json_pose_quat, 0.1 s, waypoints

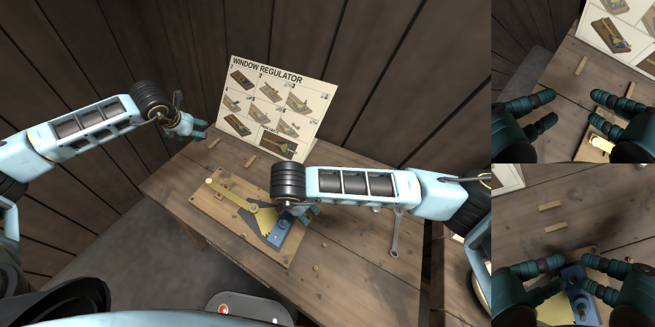R 403 -89 867, 30 -26 -92, -66 -76 0, 18, tips 19 -17 109, 19 17 109, -19 17 109, -19 -17 109. L 561 267 945, 49 -4 -87, 6 -99 8, 40, tips 19 28 112, 19 -28 112, -19 -28 112, -19 28 112. Base. Camera 129 14 1370, 62 10 -77, 17 -99 0
{"right": {"position": [0.403, -0.089, 0.867], "rotation": [0.071, 0.917, -0.343, 0.189], "gripper": 0.018, "thumb": [0.019, -0.017, 0.109], "index": [0.019, 0.017, 0.109], "middle": [-0.019, 0.017, 0.109], "ring": [-0.019, -0.017, 0.109]}, "left": {"position": [0.561, 0.267, 0.945], "rotation": [0.032, 0.966, 0.039, 0.253], "gripper": 0.040, "thumb": [0.019, 0.028, 0.112], "index": [0.019, -0.028, 0.112], "middle": [-0.019, -0.028, 0.112], "ring": [-0.019, 0.028, 0.112]}, "base": [0.000, 0.000, 0.000]}

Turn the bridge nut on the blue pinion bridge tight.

{"right": {"position": [0.403, -0.089, 0.871], "middle": [-0.019, 0.016, 0.109]}, "left": {"position": [0.561, 0.266, 0.945], "thumb": [0.019, 0.029, 0.112], "index": [0.019, -0.028, 0.113], "middle": [-0.019, -0.029, 0.113], "ring": [-0.019, 0.029, 0.112]}, "base": [0.000, 0.000, 0.001]}
